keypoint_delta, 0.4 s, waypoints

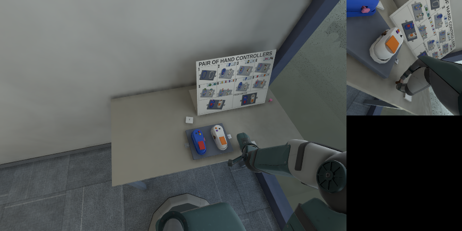R 342 739 247, 31 95 4, 1 -4 100, 4, tips 15 33 124, 16 60 125, 6 44 69. Base. Head 77 60. Camera 764, 0 87 50, 100 0 0

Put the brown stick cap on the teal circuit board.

R496441503500500505500500496t500503499i500497499m500500500 B500500500
